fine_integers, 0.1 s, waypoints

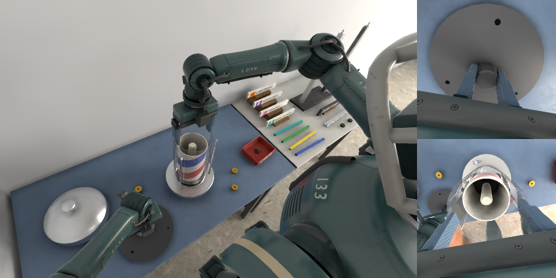R 445 86 301, 0 0 -100, -1 -100 0, 100. L 359 310 25, 1 1 -100, 0 -100 -1, 31. Base. Camera 122 315 766, 47 -43 -77, -56 -82 11
44514,8557,30105,31406,-163,70,9965,35906,30950,2529,-31354,-26,-173,3108,0,0,0

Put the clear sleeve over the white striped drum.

44562,8556,28076,31389,-111,72,10654,35949,30996,2439,-31410,-157,-42,2127,5,-2,-2
